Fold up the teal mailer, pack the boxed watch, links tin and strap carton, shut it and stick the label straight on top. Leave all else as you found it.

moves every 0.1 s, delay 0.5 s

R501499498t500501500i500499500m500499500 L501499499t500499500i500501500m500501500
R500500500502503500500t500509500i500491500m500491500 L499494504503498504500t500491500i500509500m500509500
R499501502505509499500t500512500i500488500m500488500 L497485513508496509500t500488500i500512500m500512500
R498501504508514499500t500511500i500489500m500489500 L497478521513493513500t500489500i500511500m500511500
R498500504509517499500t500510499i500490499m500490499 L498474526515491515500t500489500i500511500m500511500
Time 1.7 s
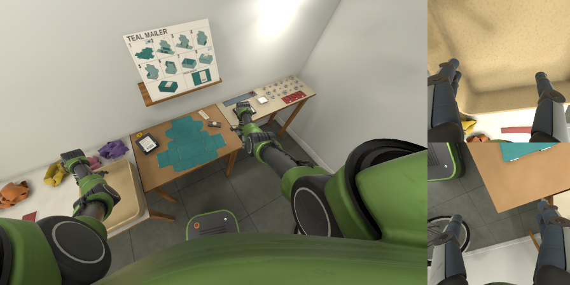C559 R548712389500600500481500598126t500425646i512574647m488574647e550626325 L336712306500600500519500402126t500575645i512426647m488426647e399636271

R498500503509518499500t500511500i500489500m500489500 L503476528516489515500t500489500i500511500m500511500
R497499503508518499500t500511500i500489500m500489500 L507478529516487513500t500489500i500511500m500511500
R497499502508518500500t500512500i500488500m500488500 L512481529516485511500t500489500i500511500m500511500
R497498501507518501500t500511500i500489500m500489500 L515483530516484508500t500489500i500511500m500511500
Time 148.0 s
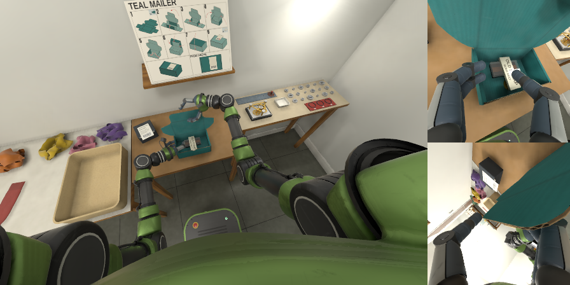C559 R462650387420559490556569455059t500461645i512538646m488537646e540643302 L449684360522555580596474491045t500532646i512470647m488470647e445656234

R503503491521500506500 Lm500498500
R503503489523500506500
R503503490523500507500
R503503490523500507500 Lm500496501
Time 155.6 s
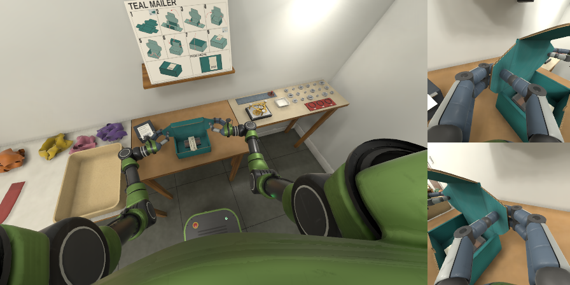C559 R498675392417510555556508582001t500493645i512510646m488512647e553649293 L429675374544509589590493457000t500510644i512495646m488492646e431652260

R489498486490513494500 L516498494488487501500
R488498488491513494500 L517498495489488501500
R487498489490512493500 L517498497488488501500
R486498491490511493500 L517498499488489501500
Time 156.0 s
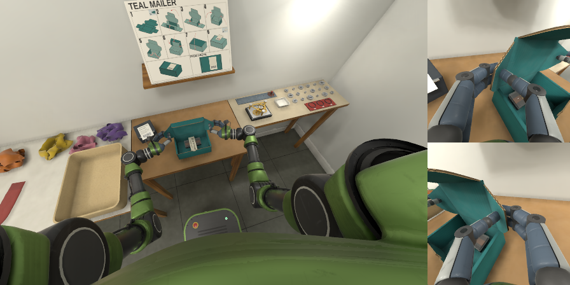C559 R497674388427520565568512573000t500495644i512508645m488512647e553653281 L432675371531520593595488471000t500509644i512496645m488492646e437655250

R486499492489510492500t500517491i500490496 L517498501486490501500
R486499494488510492500 L517499502486491501500
R486499496487509492500 L516499503485492501500
R487499497487507492500 L514499504485493501500
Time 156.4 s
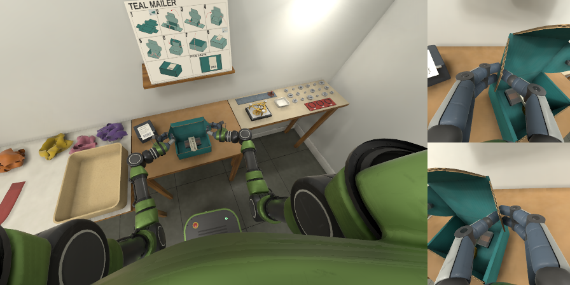C559 R493674384441535573580514558000t500495644i512507644m488511646e552655268 L437674369514534593598486490000t500509644i512496645m488493646e443656239

R490499498491504494500 L511499503488496500500i500512495m500514492
hold
R497501498497500499500
Rm500486493
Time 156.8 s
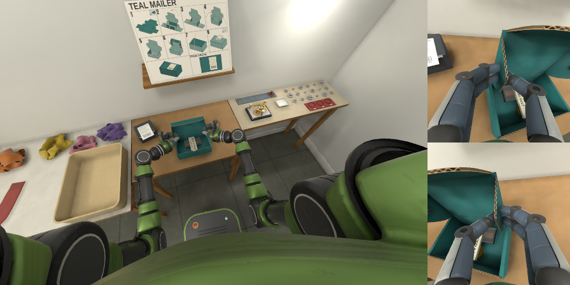C559 R489674382454549574588513546000t500494645i512508644m488510646e551656266 L441674370503548587599487504000t500510644i512495645m488494646e444656237

L504502500499502500500
L504502500
hold
R498502497i500489497 L504502499t500483492i500513496m500513494
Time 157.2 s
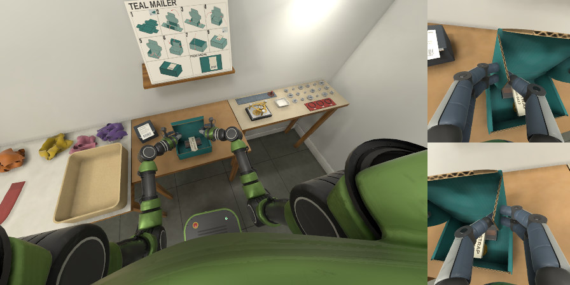C559 R487673382460556572591512541000t500494645i512509644m488509646e550656267 L443674371498556583599488511000t500510644i512493645m488495646e444656239

R501506491500497500500t500516492i500491498m500488494 L505506492t500485492i500511496m500511494
R503511483501495501500t500514493i500492499m500489495 L507510484501502499500t500486493i500510497m500510495
R506516479503492503500i500493499 L507515479505504499500t500487493
R506518479506490506500t500513493m500490495 L506517479509507498500t500488494i500509498m500509495
R507519483509489508500 L504519482512510498500m500509496
R506520485512488510500t500512494m500491496 L503520485515512498500t500489495
